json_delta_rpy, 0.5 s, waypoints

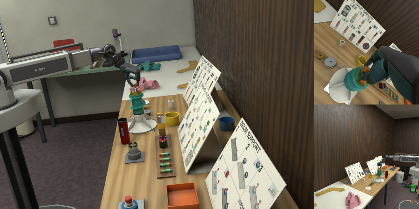R 511 483 1006, 2 2 -100, 91 42 2, 1, tips 16 32 122, 16 63 122, 7 32 75, -8 29 68, -17 31 60. Base. Camera 1253 -1065 1555, -35 86 -37, 94 33 -10

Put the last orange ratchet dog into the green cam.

{"arm": {"position": {"x": 1.4, "y": 0.1, "z": -12.2}, "rotation": {"roll": 0.4, "pitch": -1.5, "yaw": -0.8}, "grip": 0.00, "thumb": {"thumb_x": 1.0, "thumb_y": 7.8, "thumb_z": -2.1}, "index": {"index_x": 0.6, "index_y": -4.9, "index_z": -0.8}, "middle": {"middle_x": 0.0, "middle_y": 0.0, "middle_z": 0.4}, "ring": {"ring_x": -0.2, "ring_y": 0.3, "ring_z": -1.7}, "little": {"little_x": 0.4, "little_y": -0.1, "little_z": 1.8}}}
